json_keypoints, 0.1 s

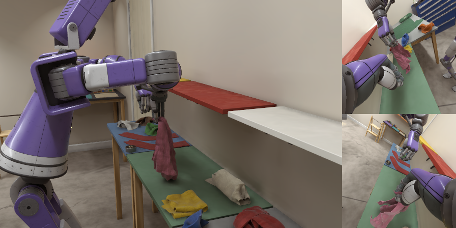R 386 20 279, 0 1 -100, 24 97 1, 0, tips 14 40 123, 21 53 125, 4 54 124, -12 49 121. L 383 238 278, 0 0 -100, -24 97 0, 0, tips 14 -42 124, 22 -51 126, 4 -51 125, -13 -51 122. Base. Camera 17 -1287 605, 31 93 -22, 95 -32 -2
{"right": {"points": [386.2, 19.3, 399.0, 383.4, 10.5, 278.9, 388.3, 29.9, 279.0], "thumb": [13.9, 40.0, 123.0], "index": [21.0, 53.4, 124.8], "middle": [4.4, 54.0, 124.4], "ring": [-11.9, 49.2, 121.5]}, "left": {"points": [383.9, 237.8, 397.9, 381.0, 247.7, 278.0, 385.7, 228.3, 277.9], "thumb": [14.3, -41.7, 123.7], "index": [21.5, -51.2, 125.6], "middle": [3.9, -50.8, 125.1], "ring": [-12.9, -50.5, 121.8]}, "base": [0.0, 0.0, 0.000]}

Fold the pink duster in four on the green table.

{"right": {"points": [386.1, 19.3, 399.0, 383.4, 10.3, 279.0, 388.3, 30.1, 279.1], "thumb": [15.6, 45.3, 121.4], "index": [20.9, 50.0, 124.0], "middle": [4.4, 52.3, 123.7], "ring": [-11.9, 48.9, 121.3]}, "left": {"points": [384.0, 237.8, 397.7, 381.1, 247.6, 277.7, 385.8, 228.2, 277.7], "thumb": [15.3, -45.7, 122.8], "index": [21.1, -48.1, 124.5], "middle": [3.9, -50.1, 124.9], "ring": [-12.8, -50.6, 121.7]}, "base": [-0.1, 0.0, 0.000]}
